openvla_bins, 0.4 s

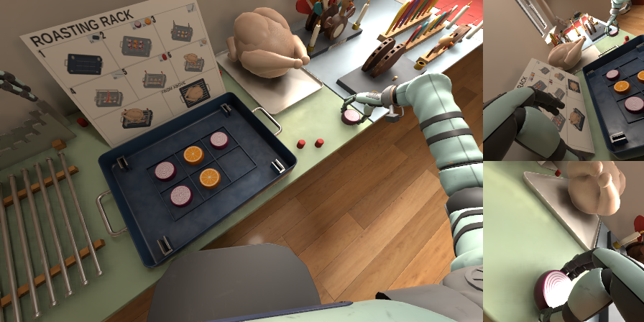R 376 -154 649, -3 46 89, -59 -72 36, 50, tips 13 9 105, 18 71 105, 3 71 105. L -405 -81 324, 17 48 86, -55 77 -32, 80, tips 13 7 104, 18 -86 105, 3 -85 105. Base. Head -6 50. Camera 514, 2 -46 -89

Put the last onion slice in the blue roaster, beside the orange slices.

105 118 85 128 121 114 111 128 128 128 128 128 128 128 128 128 128 128 128 128 128 128 252 128 128 128 128 128 128 128 128 128 128 128 128 128 128
